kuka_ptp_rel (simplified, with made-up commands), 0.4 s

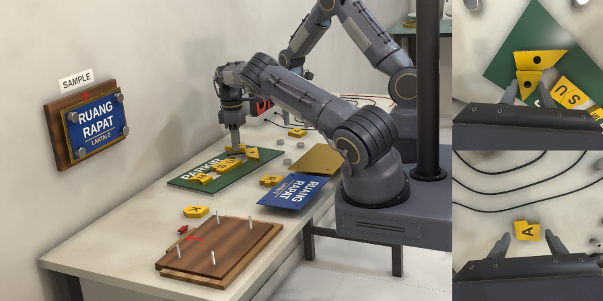R joints -7 41 -39 89 8 49 71, 490 -374 44, 0 0 -100, -99 16 0, 70. L joints -25 79 21 37 -39 79 -112, 587 -121 48, 0 0 -100, -41 91 0, 39. Torso joints 473. Base. Camera -345 1438 682, 50 -80 -34, -86 -49 -11

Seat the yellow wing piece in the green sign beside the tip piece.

R: PTP_REL {A1 -0.25, A2 -0.06, A3 -0.04, A4 0.28, A5 -0.03, A6 -0.15, A7 0.17}
L: PTP_REL {A1 0.21, A2 -0.21, A3 -0.03, A4 0.57, A5 -0.03, A6 -0.33, A7 0.09}
L: GRIP(0.0)
